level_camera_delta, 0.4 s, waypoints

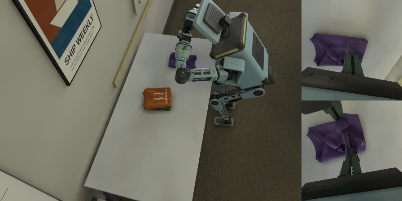R 104 1512 1538, -29 94 -18, -94 -24 25, 5. L 84 1513 1422, -22 97 10, -94 -24 26, 5. Base. Camera 1638, -9 83 55, 99 10 0

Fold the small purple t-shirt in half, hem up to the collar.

R533537491499500494501 L532537491499501494495 B500500500
